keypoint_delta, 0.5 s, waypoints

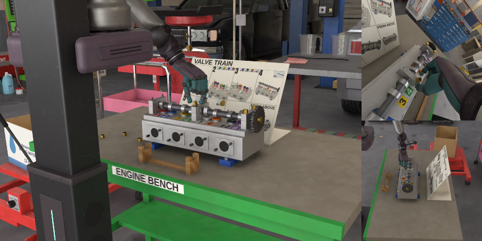R 39 319 1387, -1 100 0, 90 0 -44, 13, tips 15 27 125, 15 67 126, 6 43 71, -10 41 64, -22 40 58. Base. Camera 499, -1 27 96, 100 3 0

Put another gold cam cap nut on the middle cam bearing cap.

R499499501513500464491500536t500500500i500499500m500500504r500499501l501499502 B500500500
